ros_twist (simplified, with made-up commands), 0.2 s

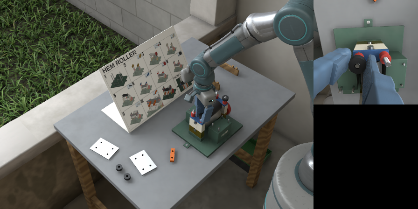R 490 118 151, 0 1 -100, 97 -24 0, 25. Base. Camera -177 817 1189, 56 -42 -72, -62 -78 -3

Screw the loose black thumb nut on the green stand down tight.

twist: {linear: {x: -0.012, y: -0.025, z: 0.000}, angular: {x: 0.00, y: 0.00, z: -2.20}}
gripper: {position: 0.000}
cmd_vel: {linear: {x: 0.000, y: 0.000}, angular: {z: 0.00}}
